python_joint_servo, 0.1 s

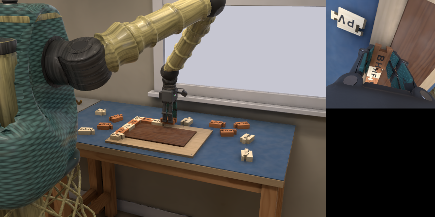R joints 116 35 30 101 -71 -45 -38, 739 -275 62, 0 0 -100, -100 10 0, 43. Torso joints 718. Base. Camera -841 -752 678, 90 29 -33, 30 -95 -1
arm.servo_j([2.020, 0.609, 0.526, 1.764, -1.243, -0.780, -0.658])
arm.gripper.move(0.043)
torso.move(0.718)
base.move(0.000, 0.000, 0.000)

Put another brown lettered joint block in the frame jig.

arm.servo_j([2.016, 0.607, 0.525, 1.763, -1.244, -0.776, -0.656])
arm.gripper.move(0.033)
